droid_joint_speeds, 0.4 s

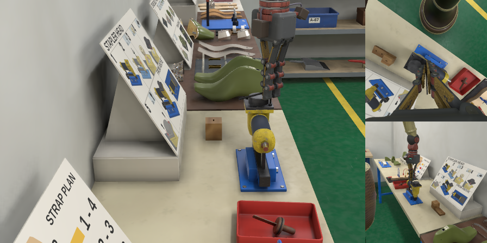R joints -15 12 43 103 1 21 -23, 474 118 989, 2 1 -100, -61 80 0, 3. Torso joints 395. Base. Camera 583 1171 1355, 8 -92 -39, -100 -7 -3

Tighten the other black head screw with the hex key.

[0.02, -0.01, 0.01, 0.00, -0.01, 0.00, 2.20, 1.00, 0.000, 0.000, 0.000, 0.000]
